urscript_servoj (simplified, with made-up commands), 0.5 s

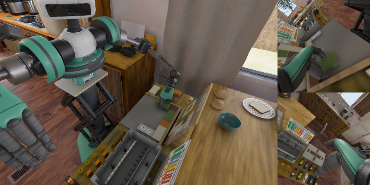R joints -5 94 48 103 93 -91 16, 408 -435 1291, 0 -1 -100, 100 0 0, 96, tips 15 -12 123, 21 106 124, 4 106 125, -13 107 122, -28 104 102. L joints 47 54 -60 82 103 -67 -78, 457 235 842, 0 1 -100, 1 100 1, 47, tips 15 -16 124, 24 -77 125, 6 -78 125, -10 -43 56, -22 -42 51. Torso joints 323. Base. Camera 680 -458 1556, -39 64 -66, 85 53 2
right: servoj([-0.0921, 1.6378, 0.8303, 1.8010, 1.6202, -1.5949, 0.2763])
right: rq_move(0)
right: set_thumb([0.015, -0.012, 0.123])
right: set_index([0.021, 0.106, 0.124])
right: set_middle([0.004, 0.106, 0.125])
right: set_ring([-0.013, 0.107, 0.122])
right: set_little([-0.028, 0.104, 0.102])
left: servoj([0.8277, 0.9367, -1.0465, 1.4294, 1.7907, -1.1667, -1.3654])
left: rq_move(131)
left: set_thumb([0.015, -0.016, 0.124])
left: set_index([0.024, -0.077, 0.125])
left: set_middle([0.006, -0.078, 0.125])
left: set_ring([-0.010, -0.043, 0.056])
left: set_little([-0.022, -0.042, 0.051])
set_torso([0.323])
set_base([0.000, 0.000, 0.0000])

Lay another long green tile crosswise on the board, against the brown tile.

left: servoj([0.8088, 0.9194, -1.0440, 1.3928, 1.7954, -1.1501, -1.3951])
left: rq_move(169)
left: set_thumb([0.015, -0.019, 0.124])
left: set_index([0.024, -0.075, 0.125])
left: set_middle([0.006, -0.076, 0.125])
left: set_little([-0.021, -0.041, 0.052])
set_base([0.000, 0.000, -0.0002])
